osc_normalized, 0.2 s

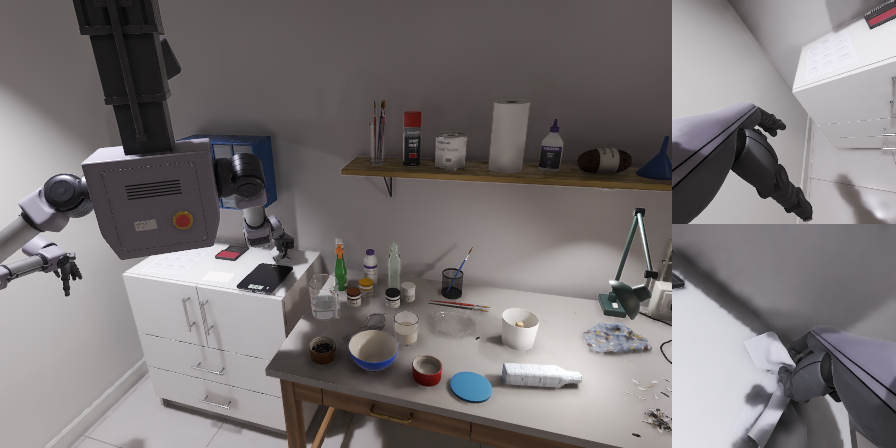R 644 -365 63, 1 0 -100, 85 -52 1, 0, tips 21 58 114, 23 70 124, 5 35 118, -12 43 56, -28 40 51. L 379 419 210, 0 0 -100, -100 0 0, 96, tips 15 12 123, 26 -105 124, 5 -106 125, -16 -106 122, -40 -102 103. Base. Camera -1147 -184 948, 90 -22 -38, -26 -96 -5

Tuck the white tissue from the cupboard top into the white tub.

[-0.028, 0.002, 0.117, 0.000, 0.000, 0.000, 1.00, 0.000, 0.000, 0.000, 0.000, 0.000, 0.000, 0.000, 0.000, 0.000, 0.000, 0.000, 0.000, 0.000, 0.000, 0.000, 0.000, 0.000, 0.000, 0.000, 0.000, 0.000, -1.00, 0.000, 0.000, 0.000, 0.000, 0.000, 0.000, 0.000, 0.000, 0.000, 0.000, 0.000, 0.000, 0.000, 0.000, 0.000, 0.000, 0.000, 0.000]
